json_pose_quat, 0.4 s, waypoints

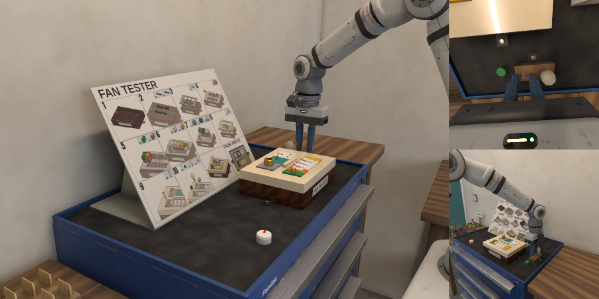R 543 -170 49, -1 1 -100, 100 9 0, 19. Camera 48 828 389, 59 -75 -30, -78 -62 1
{"arm": {"position": [0.543, -0.170, 0.049], "rotation": [0.005, -0.673, -0.739, -0.001], "gripper": 0.019}}

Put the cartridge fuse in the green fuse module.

{"arm": {"position": [0.543, -0.170, 0.041], "rotation": [0.004, -0.673, -0.739, -0.003]}}
